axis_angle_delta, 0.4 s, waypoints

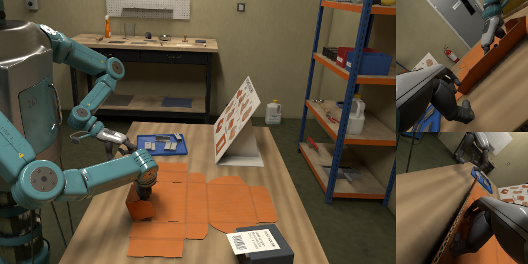R 428 -11 -2, 1 0 -100, -2 100 0, 26, tips 17 18 106, 16 75 107, 6 44 74. L 331 170 56, 33 -2 -94, -94 6 -33, 26, tips 16 -19 106, 16 -76 108, 6 -44 74. Base. Camera 596 -995 657, 0 93 -38, 100 2 4

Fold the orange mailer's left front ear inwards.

right position: -0.1 -0.1 -1.2; rotation: -0.30 0.92 -0.23 0.5; gripper: 2.7; thumb: -0.1 0.0 0.1; index: -0.1 0.3 0.3; middle: 0.0 0.0 0.0
left position: 0.3 0.1 -0.2; rotation: -0.60 0.63 0.49 0.2; gripper: 2.6; thumb: 0.0 0.0 0.0; index: -0.1 0.0 0.0; middle: 0.0 0.0 0.1
base: 0.0 0.0 0.0
